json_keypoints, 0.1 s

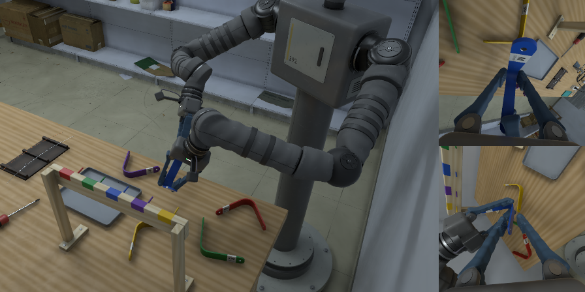R 590 -7 185, 56 46 -69, -23 -72 -66, 24. L 650 31 133, 30 -37 -88, 65 -59 47, 24. Camera 1024 714 872, -50 -61 -61, -80 60 4
{"right": {"points": [523.1, -62.2, 268.6, 594.9, 8.6, 199.9, 584.9, -23.1, 171.0]}, "left": {"points": [613.9, 75.4, 238.6, 664.1, 18.2, 143.2, 635.1, 44.7, 122.4]}}

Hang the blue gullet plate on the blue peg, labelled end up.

{"right": {"points": [493.6, -95.4, 300.8, 565.2, -24.6, 231.9, 555.2, -56.3, 203.0]}, "left": {"points": [621.0, 75.9, 241.4, 663.5, 28.0, 139.4, 650.6, 40.3, 130.3]}}
